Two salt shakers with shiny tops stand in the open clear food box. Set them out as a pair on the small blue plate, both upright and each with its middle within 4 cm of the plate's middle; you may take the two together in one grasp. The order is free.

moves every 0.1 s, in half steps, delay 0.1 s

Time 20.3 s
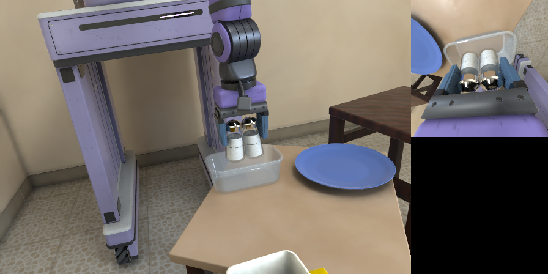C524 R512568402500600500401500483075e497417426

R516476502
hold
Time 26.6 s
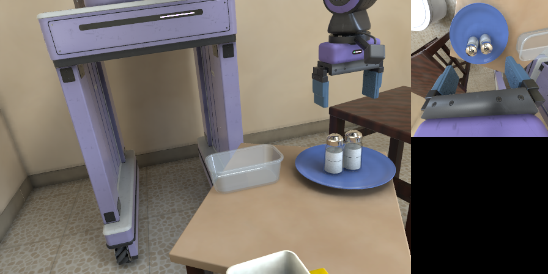C524 R563556401500600500401500483094e520422446

hold
hold
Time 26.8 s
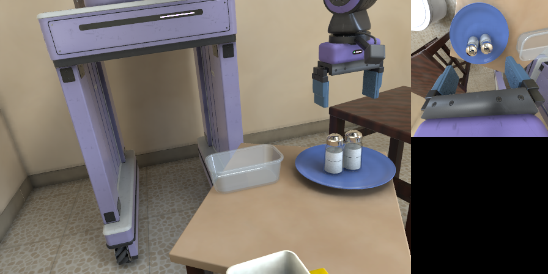C524 R563556401500600500401500483094e520422446

hold
hold
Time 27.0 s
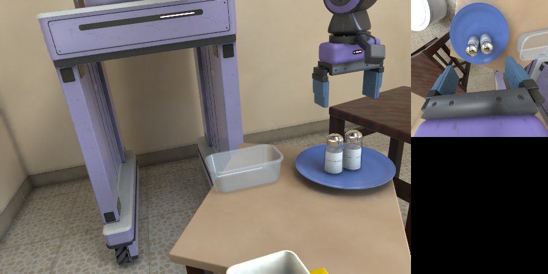C524 R563556401500600500401500483094e520422447

hold
R499498502
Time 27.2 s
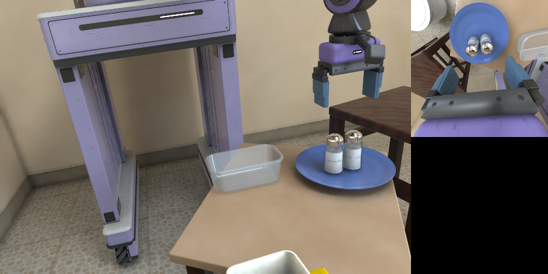C524 R563556401500600500401500483094e520422447

hold
hold
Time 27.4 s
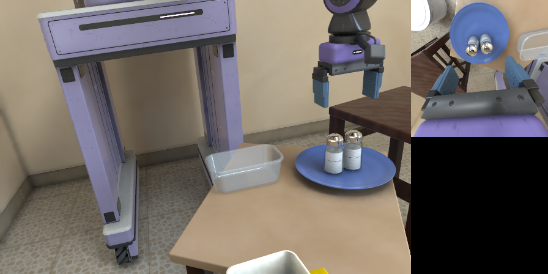C524 R563556401500600500401500483094e520422447

hold
hold
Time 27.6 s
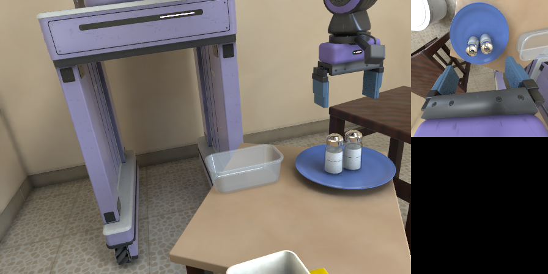C524 R563556401500600500401500483094e520422447

done
